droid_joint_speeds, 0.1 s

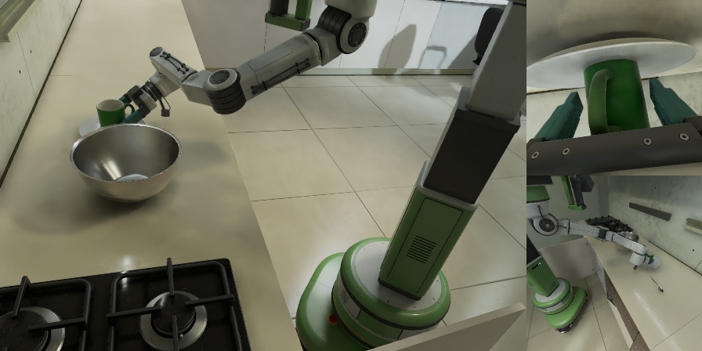R joints -60 66 91 86 -6 -90 -93, 905 308 456, 37 79 -50, -91 42 0, 94. Torso joints 483. Camera 48 1075 1083, 32 -74 -60, -88 -46 10

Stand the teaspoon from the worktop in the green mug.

[0.00, 0.02, -0.03, 0.52, -0.03, -0.52, -0.02, 0.00, 0.000]
